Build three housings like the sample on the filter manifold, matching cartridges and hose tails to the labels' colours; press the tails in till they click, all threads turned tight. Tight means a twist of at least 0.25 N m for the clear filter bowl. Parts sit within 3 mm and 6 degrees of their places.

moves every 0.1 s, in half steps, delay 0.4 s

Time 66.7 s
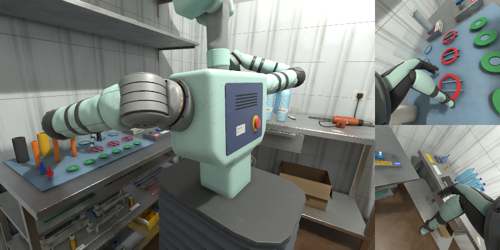C515 R563518519500600500520500598081t513490603i518589604m503590605e623495464 L386583465500600500506500400080t513507604i520414605m505414605e411533374

R501492494
hold
hold
hold
hold
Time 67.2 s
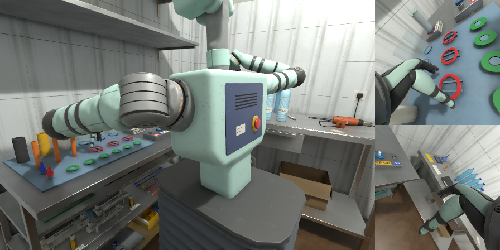C515 R563518519500600500520500598081t513490603i518589604m503590605e624494464 L386583465500600500506500400080t513507604i520414605m505414605e411533374

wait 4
L502494496
hold
L500494496
L500496496
hold
hold
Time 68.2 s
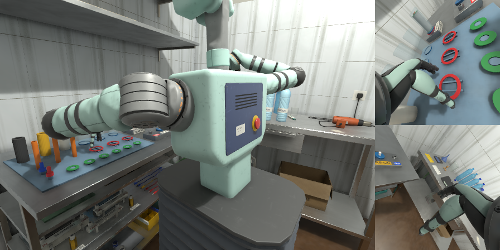C515 R563517518500600500520500598081t513490603i518589604m503590605e623494464 L386583465500600500506500400080t513507604i520414605m505414605e411533374

L502500495
L503504493
L502506495
L502508496
L502508496
L501508498
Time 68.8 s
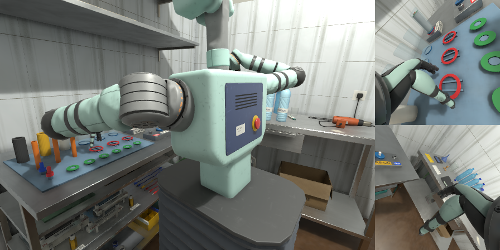C515 R563517518500600500520500598081t513490603i518589604m503590605e623494464 L386583464500600500506500400080t513507604i520414605m505414605e411533373

L501508498
L502508496
L502506496
L501508498
L499508497
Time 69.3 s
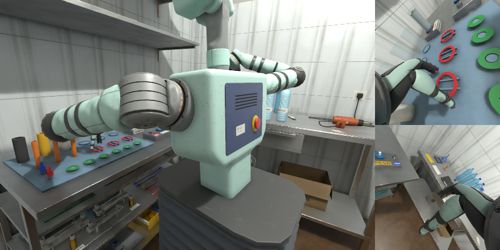C515 R563517518500600500520500598081t513490603i518589604m503590605e623494464 L386586464500600500506500400080t513507604i520414605m505414605e412535373

L502508496
L502508496
L501508498
L501508498
L502496496
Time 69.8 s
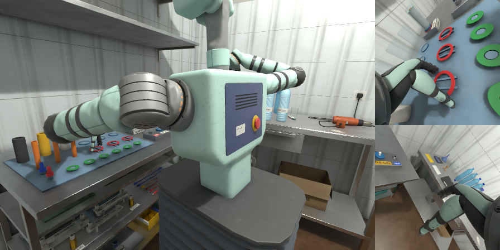C515 R563517518500600500520500598081t513490603i518589604m503590605e623494464 L386589464500600500506500400080t513507604i520414605m505414605e412536374

hold
hold
hold
hold
hold
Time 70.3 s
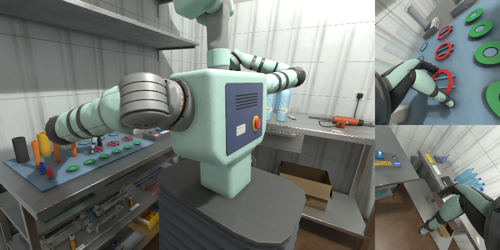C515 R563517518500600500520500598081t513490603i518589604m503590605e623494464 L386590464500600500506500400080t513507604i520414605m505414605e413537374

L499496497i500499500m500501500
L499494497t500494500i500505500m500506500
L501494498t500489500i500510500m500512500
Lt500489500m500511500
Lt500497500m500505500
Li500495499m500500499
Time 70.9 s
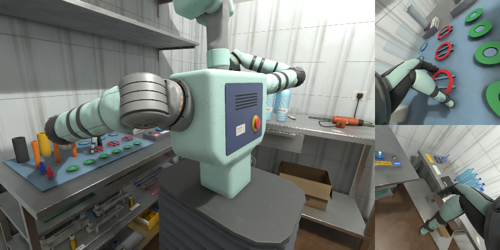C515 R563517518500600500520500598081t513490603i518589604m503590605e623494464 L386590464500600500506500400079t513507604i520414606m505415605e413537374

Lt500495500m500502499
Lt500489501i500498501m500504500
L502494496t500490500
L502486496t500491500i500504500m500505500
L499476497i500505500
